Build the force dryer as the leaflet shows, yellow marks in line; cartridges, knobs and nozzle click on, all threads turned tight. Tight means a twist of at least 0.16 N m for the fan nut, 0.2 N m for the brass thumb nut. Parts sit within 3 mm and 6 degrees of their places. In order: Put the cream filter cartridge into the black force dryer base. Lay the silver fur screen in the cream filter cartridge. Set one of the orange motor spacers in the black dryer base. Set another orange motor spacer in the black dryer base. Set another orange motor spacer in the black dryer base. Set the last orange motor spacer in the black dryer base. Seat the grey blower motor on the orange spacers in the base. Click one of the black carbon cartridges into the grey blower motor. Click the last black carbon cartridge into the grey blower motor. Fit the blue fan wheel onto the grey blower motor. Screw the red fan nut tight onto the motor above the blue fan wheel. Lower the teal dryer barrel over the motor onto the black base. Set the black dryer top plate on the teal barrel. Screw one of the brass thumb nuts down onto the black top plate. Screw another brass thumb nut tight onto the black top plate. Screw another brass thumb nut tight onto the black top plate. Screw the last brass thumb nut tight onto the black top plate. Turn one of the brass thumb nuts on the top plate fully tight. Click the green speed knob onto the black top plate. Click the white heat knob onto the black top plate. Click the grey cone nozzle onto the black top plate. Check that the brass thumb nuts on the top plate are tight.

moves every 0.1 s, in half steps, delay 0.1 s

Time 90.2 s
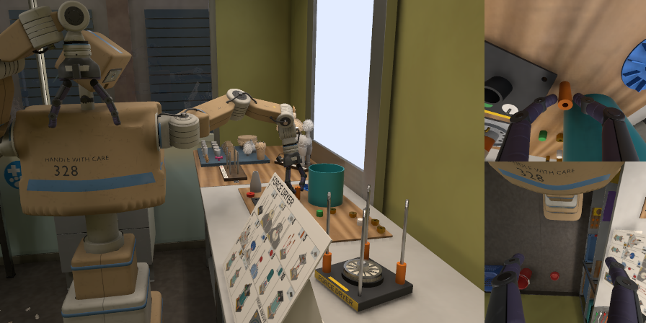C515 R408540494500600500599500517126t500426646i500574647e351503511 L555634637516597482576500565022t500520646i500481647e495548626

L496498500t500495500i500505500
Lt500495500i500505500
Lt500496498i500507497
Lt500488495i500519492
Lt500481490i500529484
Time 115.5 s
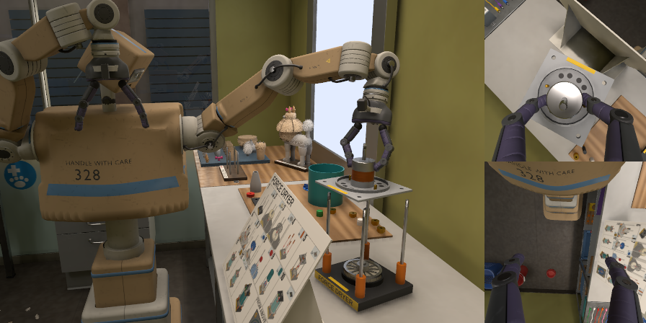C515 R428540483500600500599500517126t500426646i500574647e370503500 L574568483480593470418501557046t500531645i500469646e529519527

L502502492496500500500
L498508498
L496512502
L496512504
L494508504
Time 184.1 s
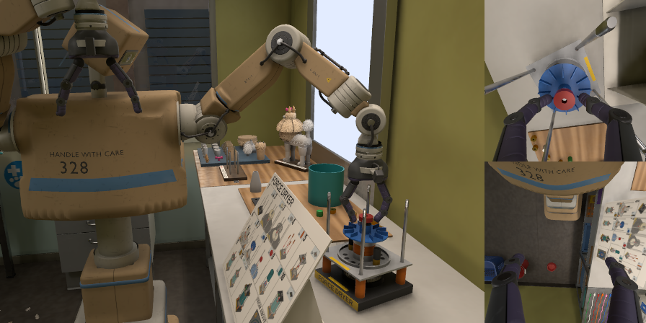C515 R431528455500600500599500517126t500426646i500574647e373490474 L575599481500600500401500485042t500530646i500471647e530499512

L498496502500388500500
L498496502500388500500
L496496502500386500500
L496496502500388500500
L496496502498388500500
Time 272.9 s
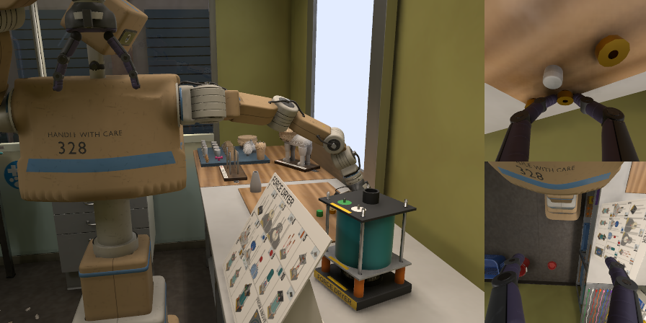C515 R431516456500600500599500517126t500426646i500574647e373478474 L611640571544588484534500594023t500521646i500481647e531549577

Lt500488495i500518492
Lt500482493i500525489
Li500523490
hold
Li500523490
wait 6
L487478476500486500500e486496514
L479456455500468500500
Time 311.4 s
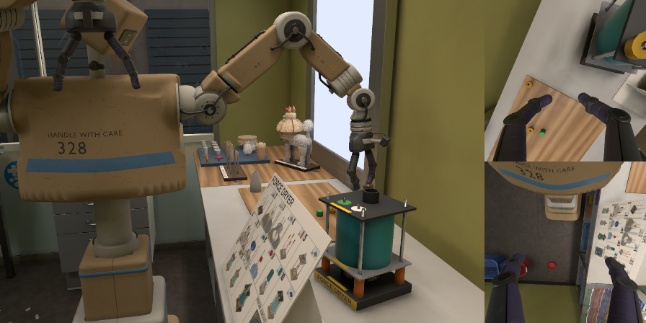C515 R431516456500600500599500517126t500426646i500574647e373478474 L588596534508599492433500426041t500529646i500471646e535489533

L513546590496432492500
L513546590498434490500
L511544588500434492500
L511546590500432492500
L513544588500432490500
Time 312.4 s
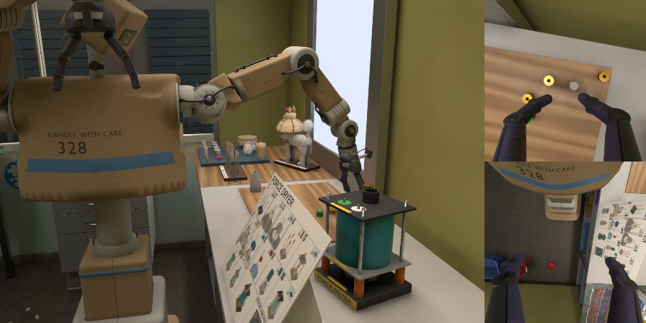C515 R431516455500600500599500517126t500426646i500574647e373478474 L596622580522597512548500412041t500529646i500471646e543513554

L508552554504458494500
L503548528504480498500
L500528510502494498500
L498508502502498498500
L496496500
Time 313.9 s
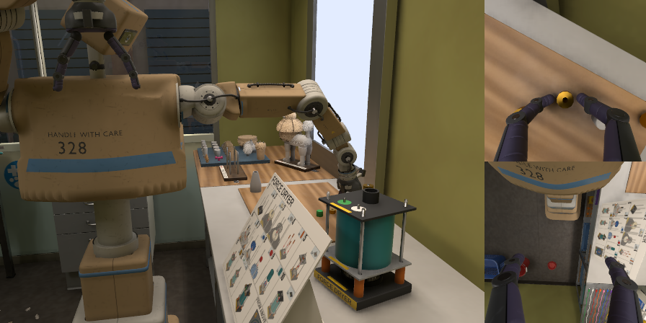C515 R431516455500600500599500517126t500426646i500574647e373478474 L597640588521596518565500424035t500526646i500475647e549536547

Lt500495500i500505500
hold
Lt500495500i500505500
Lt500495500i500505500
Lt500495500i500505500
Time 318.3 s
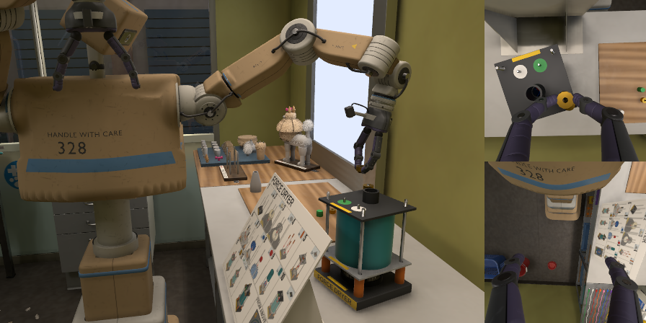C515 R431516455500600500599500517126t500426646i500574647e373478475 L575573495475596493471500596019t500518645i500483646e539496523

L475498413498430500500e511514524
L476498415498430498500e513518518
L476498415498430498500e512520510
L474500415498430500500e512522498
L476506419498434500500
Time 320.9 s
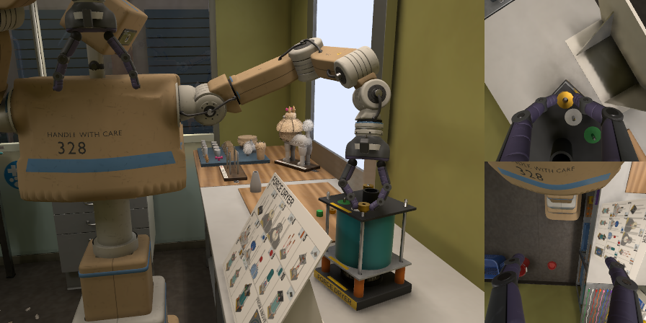C515 R431516455500600500599500517126t500426646i500574647e373478475 L567584460492596475406501534019t500518645i500483646e545507526

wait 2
L496502504
L498508504502500498500
L498506502514500496500
L496498498528500491500
L496496496534500489500
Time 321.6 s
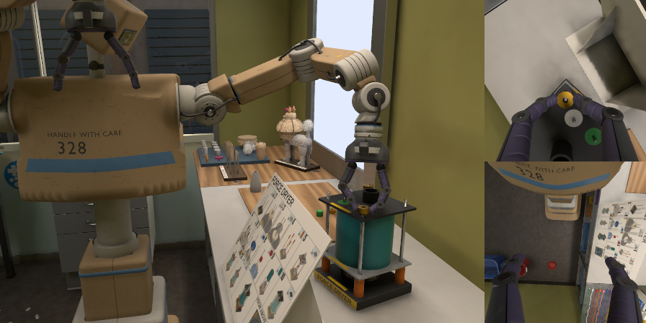C515 R431516456500600500599500517126t500426646i500574647e373478475 L567585460494598481406500534019t500518645i500483646e543504519

L496496496534500489500
L496496500520500491500
L496496502508500496500
hold
hold
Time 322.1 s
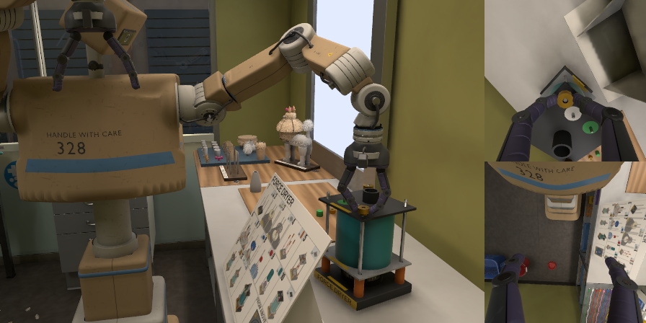C515 R431516456500600500599500517126t500426646i500574647e373478475 L567585460500600500406500534019t500518645i500483646e538500506

L496498502t500479491i500529486
L496500504500508500500t500469483i500543473
L498500504500546500500t500466480i500546468
L498500502500586500500i500547467
L498498502500608500500
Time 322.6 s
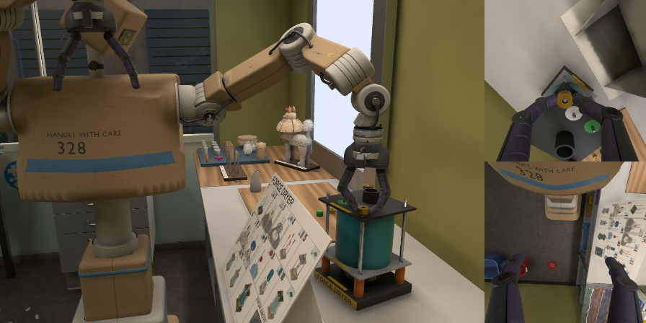C515 R431516455500600500599500517126t500426646i500574647e373478475 L567585460500600500415500553018t500517645i500483646e537499506

L498498502500614500500
L498498502500614500500
L498498502500614500500
L498498502500612500500
L498498502500614498500
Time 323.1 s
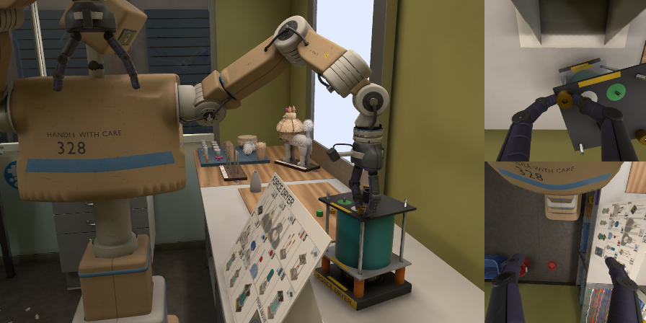C515 R431516456500600500599500517126t500426646i500574647e374478475 L567586460500600500501500600018t500517645i500483646e534495505

L498498500500612498500
L498498502500616500500e492496490
L498498500500612500500e498502494
L498498500500614500500e500504496
L496498500500612500500e500504494
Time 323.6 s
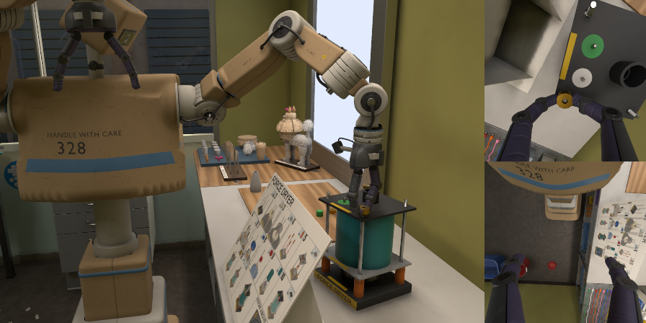C515 R431516455500600500599500517126t500426646i500574647e374478475 L567586460500600500586500551018t500517645i500483646e532493503

L496498500500612500500e502506496
L496498500500614498500
L496498502500614498500e500502496
L496498502500614500500e504506498
L496498502500612500500e504506498
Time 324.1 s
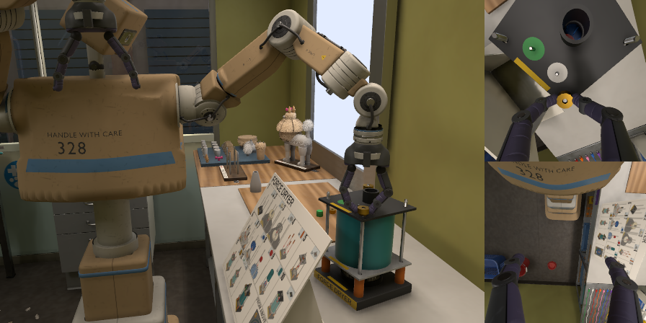C515 R431516455500600500599500517126t500426646i500574647e373478475 L567586460500600501589500454018t500517645i500483646e531493503

L496498502500616500500e502504496
L496498502500614500500
L496498502500614500500e502504496
L496498502500614500500e504508500
L496498502500614500500e504508500
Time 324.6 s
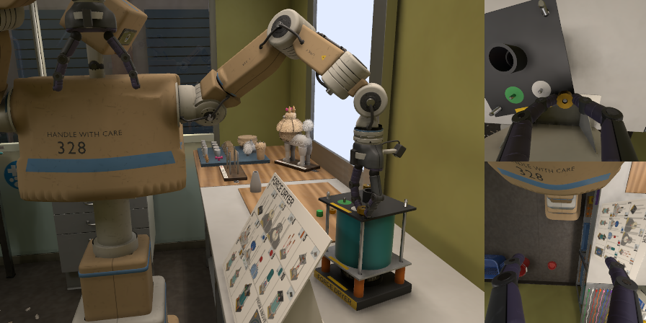C515 R431516455500600500599500517126t500426646i500574647e373478475 L567586460500600501506501400018t500517645i500483646e531493503

L496498502500614500500e502506498
L496498504500614500500e502504498
L496498504500614502500
L496498504500614500500
L496498502500614500500t500474487i500538478
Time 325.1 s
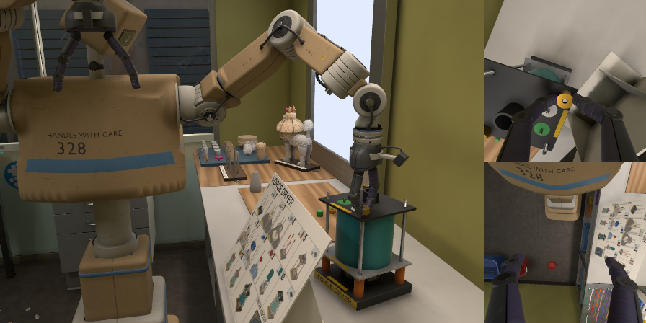C515 R431516455500600500599500517126t500426646i500574647e373478475 L567586460500600500418500443018t500517645i500483646e530492503

L498498504500614500500t500491497i500515495e492496486
L498498504500606500500t500501500i500499500
L498498502500568500500t500503500i500497500
L498498502500526500500t500504500i500495500
L498498502t500507500i500493500
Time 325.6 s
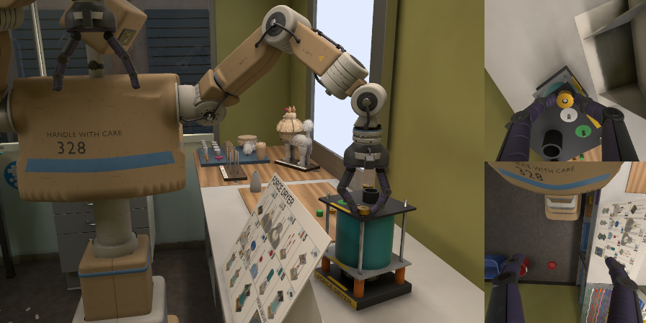C515 R431516455500600500599500517126t500426646i500574647e373478475 L567586460500600500402500520023t500520645i500480646e527490501

Lt500507500
Lt500504500i500496500
Li500499500
Lt500500501
L496494500
hold
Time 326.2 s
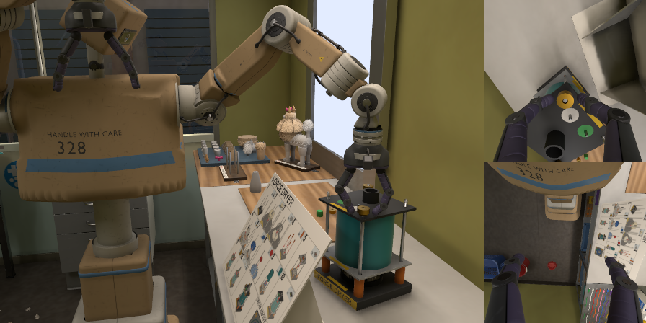C515 R431516455500600500599500517126t500426646i500574647e373478475 L567586460500600500402500521036t500527646i500474646e527490501

L496496502
hold
hold
L498496502500454500500
L498496502500410500500
L498496502500390500500
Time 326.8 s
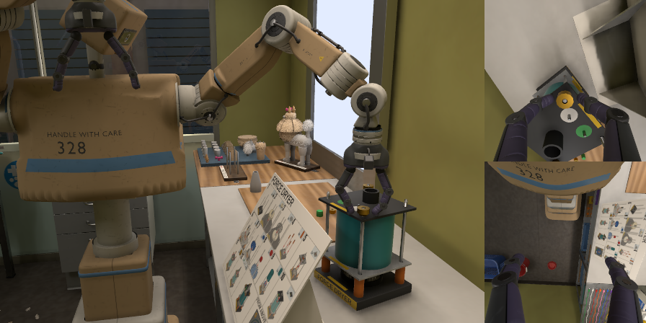C515 R431516455500600500599500517126t500426646i500574647e373478475 L567586460500600500400500500036t500527646i500474646e529491502

L498494502500388500500
L496494504500390500500
L496496504500390500500
L496496502500390500500
L496496502500388500500
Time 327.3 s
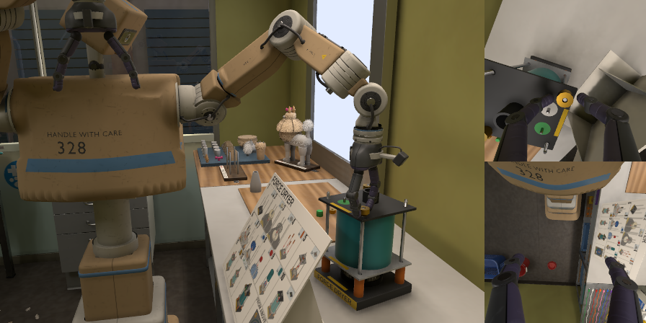C515 R431516455500600500599500517126t500426646i500574647e373478475 L567585460500600500446500416036t500527646i500474646e533494504

L496496502500388500500
L498496502500388498500
L498496504500388498500e516524502
L496496502500390500500
L496496502500390500500
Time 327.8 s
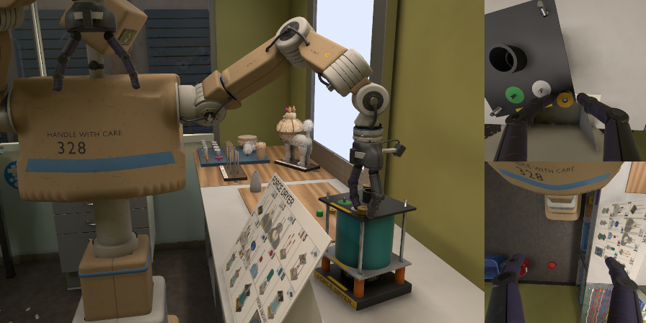C515 R431516455500600500599500517126t500426646i500574647e373478475 L567585460500600500544500410036t500527646i500474646e537499506

L496496502500390500500
L498496502500390500500
L498498504500390500500
L496498504500390500500e504510494
L496496502500388500500
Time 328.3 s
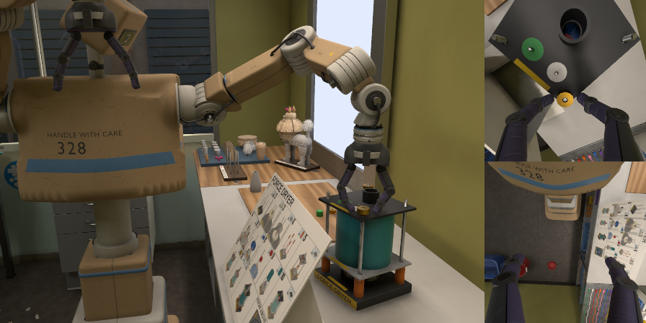C515 R431516455500600500599500517126t500426646i500574647e373478475 L567585460500600500599500488036t500527646i500474646e539502507

L496496502500388500500e498500492
L496498502500388500500
L496496502500388500500e498500494
L498496504500390500500e496498494
L498496502500390500500
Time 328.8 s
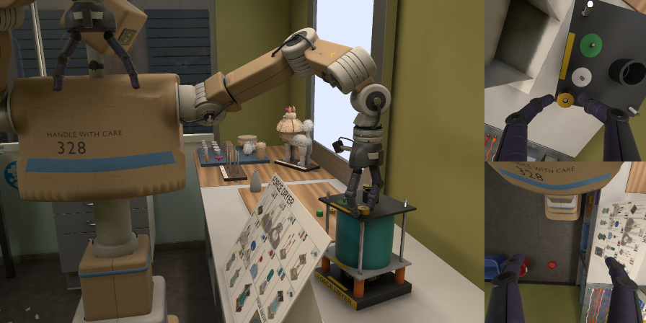C515 R431516455500600500599500517126t500426646i500574647e373478475 L567585460500600500563500578036t500527646i500474646e539502507

L496496502498388500500e500502496
L496498502500388500500
L496496502500386500500t500495500i500505500e498500494
L496496504500388500500e498498496
L496496502500388498500t500494500
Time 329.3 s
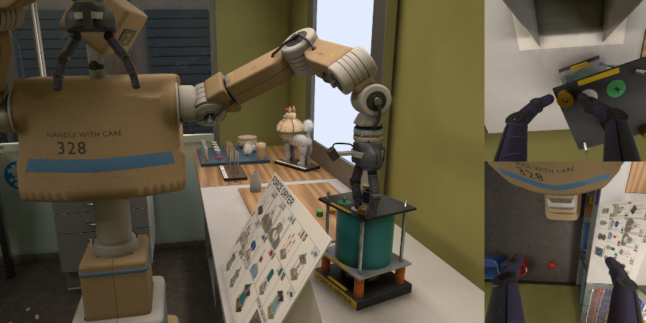C515 R431516455500600500599500517126t500426646i500574647e373478475 L567585460500600500467500594032t500524646i500476646e539502507

L496496502500388498500t500494500i500505500e500504496
L498498504500396500500t500495500i500504500
L498496502498432500500t500499500i500501500
Lt500486494i500519492
L496496502500496500500t500473486i500537480
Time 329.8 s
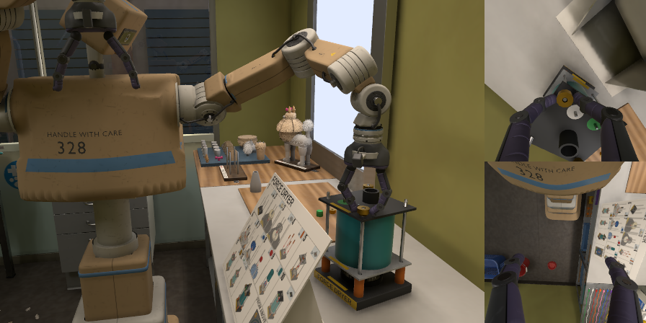C515 R431516455500600500599500517126t500426646i500574647e373478475 L567585460500600500409500542024t500520647i500480647e540503507

Lt500463478i500547467
Lt500467481i500544472
L496494500498508500500t500466480i500546469
L496494498498544500500
L496494498500586500500
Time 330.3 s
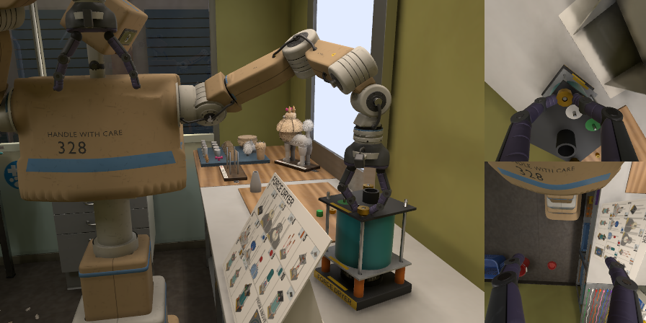C515 R431516456500600500599500517126t500426646i500574647e373478475 L568586461500600500411500546019t500517645i500482645e540503507

L494494498500608500500
L494494498500610500500
L494494500498612500500
L492494500498614500500
L492494500500614500500
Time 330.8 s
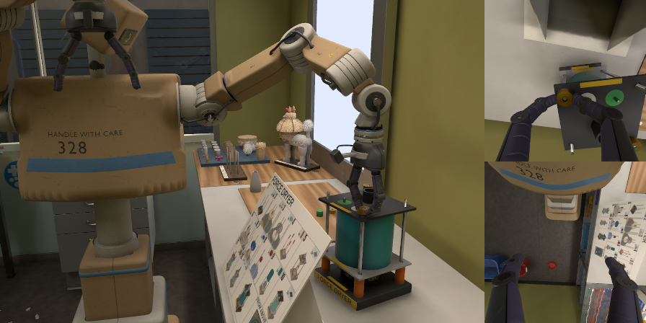C515 R431516455500600500599500517126t500426646i500574647e373478475 L568586460500600500484500599018t500517645i500482645e537499507

L492494502500616500500
L492494502500612500500
L492494504500610500500
L492494504502612500500e479484483
L492494504502614500500
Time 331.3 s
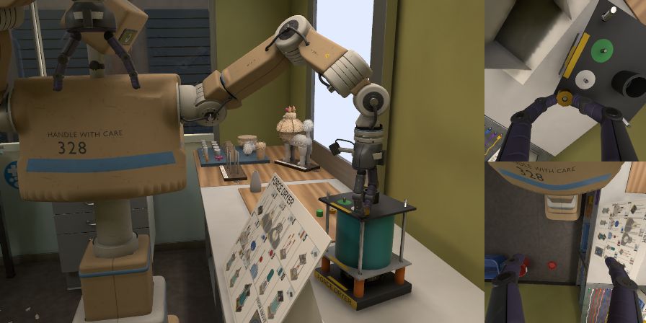C515 R431516455500600500599500517126t500426646i500574647e373478475 L568586460500600499574500567018t500517645i500482645e533494505

L492494506502614500500
L494494506500614500500e498502492
L494494508500614500500e506508498
L496494508500612500500e504508496
L496496508502612500500e500504492
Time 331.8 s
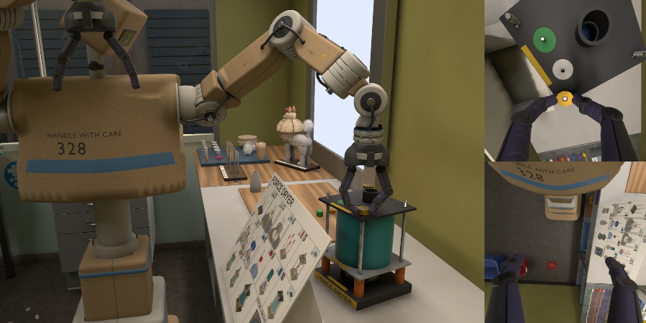C515 R431515455500600500599500517126t500426646i500574647e373478475 L567586460500600500596500473018t500517645i500482645e532493504

L498494508502612500500e498502490
L498494508500610500500e500504492
L500496506500610498500e502506496
L500494506500610498500e502506494
L500494506500612498500
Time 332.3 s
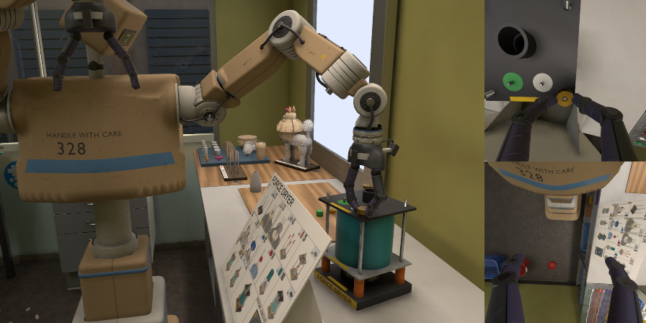C515 R431515456500600500599500517126t500426646i500574647e373478475 L567586460500600500530500405018t500517645i500482645e532493504

L502496504500610500500e498502492
L502494504500612500500e502506494
L502494502500612498500e502506494
L502494502500610498500e500504496
L502494502500614498500
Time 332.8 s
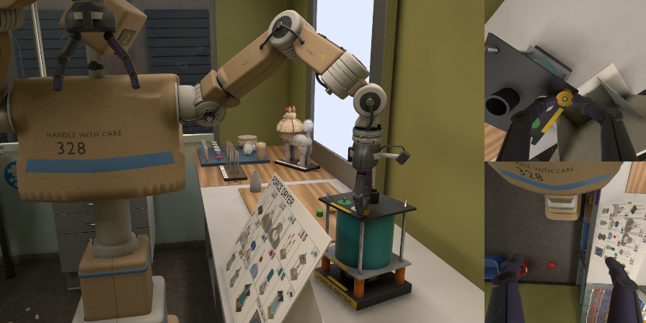C515 R431516456500600500599500517126t500426646i500574647e374478475 L567586461500600500437500422018t500517645i500482645e531493504

L500494500500614500500t500474486i500537479
L500494500498614500500t500490496i500514495e488492488
L500494498498606500500t500501500i500499500
L498494498498568498500t500503500i500497500
L496496500500528498500t500504500i500496500
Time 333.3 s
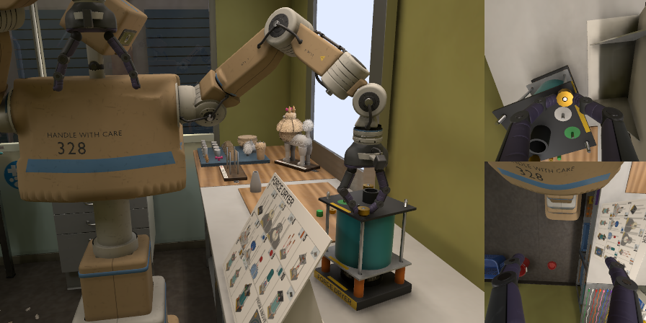C515 R431516456500600500599500517126t500426646i500574647e374478475 L567586461500600500400500506023t500520645i500480646e528490502

L496496502500506500500t500506500i500495500
Lt500506501i500495501
Lt500504501i500497501
L498496502
hold
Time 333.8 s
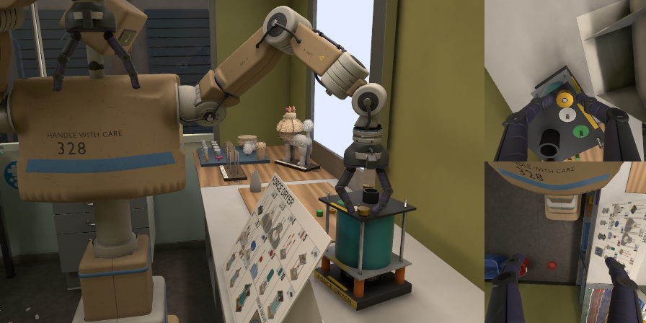C515 R431516455500600500599500517126t500426646i500574647e373478475 L567586460500600500401500512035t500526646i500475647e528490501

L498496502500476500500
L498496502500432500500
L498496502500400500500
L496496502500388498500
L496496502500386498500
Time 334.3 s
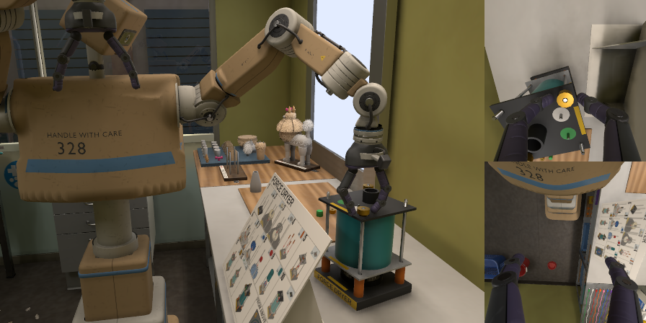C515 R431516455500600500599500517126t500426646i500574647e373478475 L567586460500600500408500461036t500527646i500474647e531492503

L496496502500388500500
L498496502500390500500e520524503
L498496502500388500500
L498496502500388500500
L496496502500388500500
